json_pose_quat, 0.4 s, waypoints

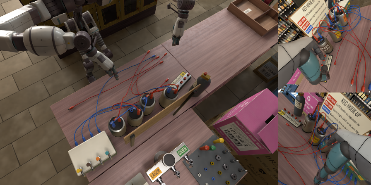R 694 -126 323, 0 -1 -100, 95 32 0, 85, tips 22 -14 152, 22 129 153, 8 54 93. L 738 385 323, 0 0 -100, -75 66 0, 11, tips 24 -36 133, 26 -80 135, 9 -55 93. Base. Camera 1207 -299 1184, -31 27 -91, 58 81 4
{"right": {"position": [0.694, -0.126, 0.323], "rotation": [0.003, 0.584, 0.812, -0.003], "gripper": 0.085, "thumb": [0.022, -0.014, 0.152], "index": [0.022, 0.129, 0.153], "middle": [0.008, 0.054, 0.093]}, "left": {"position": [0.738, 0.385, 0.323], "rotation": [0.001, -0.410, 0.912, -0.001], "gripper": 0.011, "thumb": [0.024, -0.036, 0.133], "index": [0.026, -0.080, 0.135], "middle": [0.009, -0.055, 0.093]}, "base": [0.000, 0.000, 0.000]}

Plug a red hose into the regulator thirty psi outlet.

{"right": {"position": [0.695, -0.126, 0.322], "index": [0.021, 0.129, 0.153]}, "left": {"middle": [0.008, -0.055, 0.092]}, "base": [-0.002, 0.067, 0.000]}
